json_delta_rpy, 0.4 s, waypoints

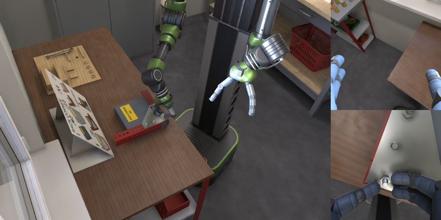R 457 -5 62, 0 -1 -100, 11 -99 1, 15, tips 0 -16 129, 12 16 130, -12 15 130. L 512 338 434, 62 16 -77, 12 -99 -11, 126, tips 0 75 145, 12 -74 147, -12 -74 147. Base. Camera 1267 600 1229, -54 -39 -74, -63 78 4

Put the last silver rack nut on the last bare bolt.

{"right": {"position": {"x": 5.2, "y": -2.9, "z": 1.3}, "rotation": {"roll": 0.9, "pitch": 0.2, "yaw": 63.1}, "thumb": {"thumb_x": 0.0, "thumb_y": -0.2, "thumb_z": 0.1}, "index": {"index_x": 0.0, "index_y": -0.3, "index_z": -0.1}, "middle": {"middle_x": 0.0, "middle_y": 0.3, "middle_z": 0.1}}, "left": {"position": {"x": 0.2, "y": 0.1, "z": -0.2}}, "base": {"forward": 0.1, "left": 0.0, "turn_left": 0.0}}
